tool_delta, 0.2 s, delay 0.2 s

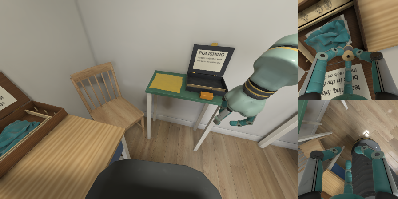R 274 324 255, 2 98 18, -11 18 -98, 40, tips 0 -28 147, 24 14 147, -24 14 147. L -765 396 204, 0 100 1, -11 1 -99, 25, tips 0 21 146, 18 -10 146, -18 -10 146. Base. Camera 554, 0 67 74, 100 0 0

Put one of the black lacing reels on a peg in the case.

R499489508498500500501t500499500i500500500m499500500 L500487503498500500485t500488495i485508492m516509491 B576511453
